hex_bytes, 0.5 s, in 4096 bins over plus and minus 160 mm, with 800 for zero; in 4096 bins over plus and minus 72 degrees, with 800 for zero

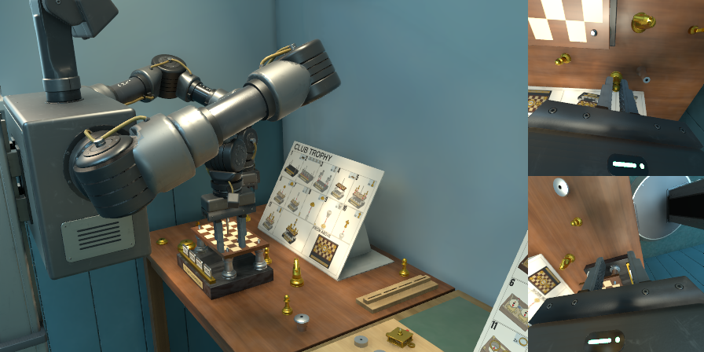R -96 504 1113, 0 100 0, -90 0 -43, 40. L -78 558 1477, 1 100 0, -34 0 94, 13. Base. Camera 674, -1 30 95, 100 4 0

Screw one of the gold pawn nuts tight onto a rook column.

800800800800800800A22AE55F45D280480A9BDFF9800800800
